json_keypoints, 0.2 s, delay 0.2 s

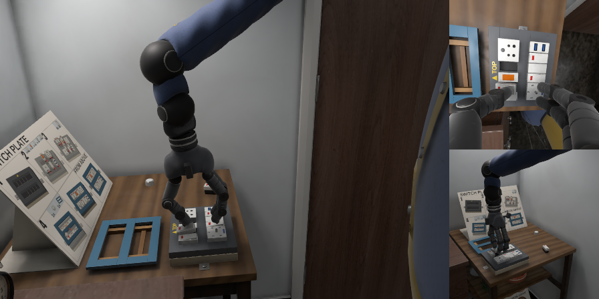R 596 -272 96, -11 -8 -99, -84 -53 14, 48, tips 0 -36 176, 15 34 178, -15 34 178. Base. Camera 194 372 567, 42 -82 -38, -89 -45 -3
{"arm": {"points": [609.2, -262.8, 214.6, 623.9, -254.0, 91.1, 567.2, -289.8, 100.3], "thumb": [0.0, -36.0, 176.5], "index": [15.2, 34.4, 177.5], "middle": [-15.2, 34.0, 177.7]}, "base": [0.0, 0.0, 0.000]}

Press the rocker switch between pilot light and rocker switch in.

{"arm": {"points": [608.8, -262.5, 197.1, 621.8, -255.1, 73.4, 565.3, -290.7, 83.8], "thumb": [0.0, -36.1, 176.4], "index": [15.2, 34.1, 177.5], "middle": [-15.2, 33.6, 177.6]}}
